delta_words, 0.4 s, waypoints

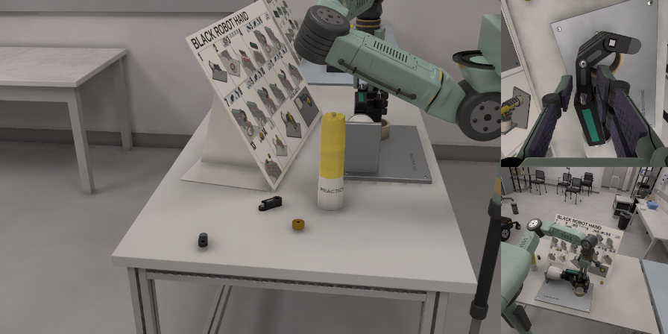R 300 444 1473, 0 100 0, 92 0 -40, 30. Base. Camera 609, -1 43 90, 100 2 0

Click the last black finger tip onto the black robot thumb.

R left 20 up 39 near 26 ccw 10 open 8 B500500500
